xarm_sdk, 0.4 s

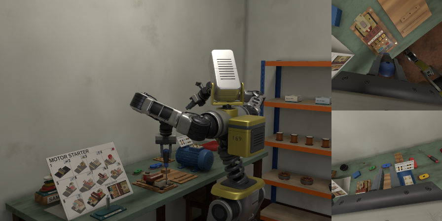R 484 -291 420, 79 0 -62, 0 -100 0, 17. L 408 15 194, 7 -9 -99, -80 -60 0, 32. Base. Camera -831 1449 717, 65 -75 -14, -76 -65 0
right.set_servo_cartesian([484.0, -290.5, 420.3, -179.8, -51.7, -0.4])
right.set_gripper_position(131)
left.set_servo_cartesian([408.3, 15.4, 193.9, -180.0, -6.3, -52.9])
left.set_gripper_position(244)
base.move(0.0, 0.0, 0.0)

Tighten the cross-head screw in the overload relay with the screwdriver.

right.set_servo_cartesian([483.8, -290.7, 420.1, -179.8, -51.8, -0.4])
left.set_servo_cartesian([408.6, 15.9, 194.7, -180.1, -6.0, 1.3])
left.set_gripper_position(175)
base.move(-0.1, 0.0, 0.0)
